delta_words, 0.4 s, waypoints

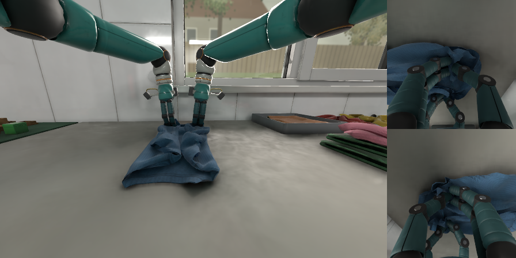R 14 110 483, -13 99 0, 0 1 -100, 0, tips 0 -9 146, 12 4 146, -12 3 147. L -87 111 500, 12 99 1, 0 -1 100, 0, tips 0 8 143, 12 -8 145, -12 -8 145. Base. Head 0 15. Camera 912, 0 26 97, 100 0 0

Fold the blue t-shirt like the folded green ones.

R up 18 near 2 tipaway 1t500527484i500480489m500480488 L up 19 near 2 tipaway 0t500481490i500515493m500515493 B500500500 E501500
